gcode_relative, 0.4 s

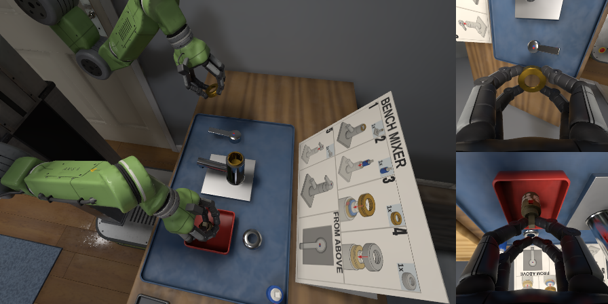R 518 -190 905, 46 2 -89, -1 100 1, 7, tips 18 -12 147, 18 12 147, -18 7 146, -18 -6 146. L 456 168 1015, 40 -4 -92, -91 -9 -39, 27, tips 19 21 146, 18 -22 146, -18 -20 146, -18 21 146. Base. Camera 607 -306 1463, -13 51 -85, 98 18 -4

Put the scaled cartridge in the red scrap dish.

T1 G91 G1 X1.0 Y-0.8 Z10.2 A-0.7 B0.3 C1.2 S26.1
T1 M100 (thumb) 0.0 -13.5 0.1
T1 M100 (index) 0.0 12.2 -0.2
T1 M100 (middle) 0.0 14.4 0.9
T1 M100 (ring) 0.0 -15.6 1.0
T2 G91 G1 X0.0 Y0.0 Z0.0 A0.0 B0.0 C0.0 S12.3
